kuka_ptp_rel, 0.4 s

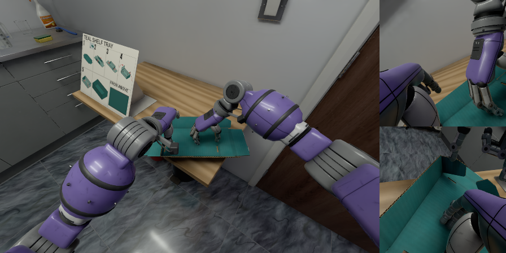R joints 84 25 -55 76 78 -81 -51, 541 -69 22, -2 -14 -99, 0 99 -14, 56, tips 15 11 125, 21 83 125, 4 82 125, -12 83 122. L joints 50 21 -32 125 7 -76 32, 526 53 102, 35 -14 -93, -91 20 -37, 60, tips 15 4 124, 15 -98 126, 6 -44 74, -10 -40 66. Torso joints 396. Base. Head 0 46. Camera 176 0 477, 70 0 -72, 0 -100 0

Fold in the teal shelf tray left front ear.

R: PTP_REL {A1 0.04, A2 -0.01, A3 0.00, A4 0.04, A5 -0.01, A6 -0.03, A7 0.05}
R: GRIP(65.3)
L: PTP_REL {A1 2.54, A2 -3.01, A3 2.56, A4 -2.14, A5 7.79, A6 -12.00, A7 4.70}
L: GRIP(46.3)
L: SET_thumb({thumb_x 0.2, thumb_y -5.3, thumb_z 0.6})
L: SET_index({index_x 0.0, index_y 5.5, index_z 0.7})
L: SET_middle({middle_x 0.0, middle_y 0.1, middle_z -1.9})
L: SET_ring({ring_x 0.0, ring_y 0.0, ring_z -1.4})
